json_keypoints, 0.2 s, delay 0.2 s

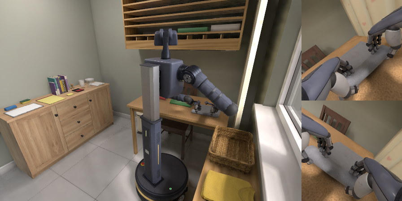R 498 -197 82, 13 25 -96, 87 43 23, 34, tips 15 23 124, 21 71 125, 4 72 125, -13 72 122, -28 74 109. L 454 -76 80, 24 -14 -96, -97 -7 -23, 34, tips 15 -23 124, 21 -71 125, 4 -72 125, -13 -72 121, -27 -74 110. Base. Camera -808 -811 788, 60 70 -39, 75 -66 -3
{"right": {"points": [482.7, -227.2, 196.6, 474.7, -208.3, 75.3, 521.9, -185.1, 87.8], "thumb": [15.1, 22.5, 124.1], "index": [21.2, 71.4, 125.2], "middle": [4.4, 71.8, 124.9], "ring": [-12.7, 71.6, 121.7], "little": [-27.6, 73.8, 108.9]}, "left": {"points": [425.9, -59.0, 195.6, 428.1, -77.7, 74.1, 480.2, -73.7, 86.3], "thumb": [14.9, -22.7, 124.3], "index": [21.0, -71.1, 125.5], "middle": [4.2, -71.8, 125.2], "ring": [-12.5, -71.9, 121.4], "little": [-27.4, -74.0, 109.6]}, "base": [0.0, 0.0, 0.000]}

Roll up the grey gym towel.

{"right": {"points": [471.4, -230.5, 176.7, 476.2, -208.0, 55.9, 521.7, -185.2, 74.1], "thumb": [15.1, 22.1, 124.1], "middle": [4.4, 70.9, 124.9], "little": [-27.5, 73.7, 108.9]}, "left": {"points": [414.8, -64.2, 176.5, 429.4, -77.7, 55.2, 480.1, -74.3, 72.8], "thumb": [14.9, -22.3, 124.2], "index": [21.1, -70.7, 125.2], "middle": [4.2, -71.8, 125.1], "ring": [-12.6, -71.5, 121.4]}}
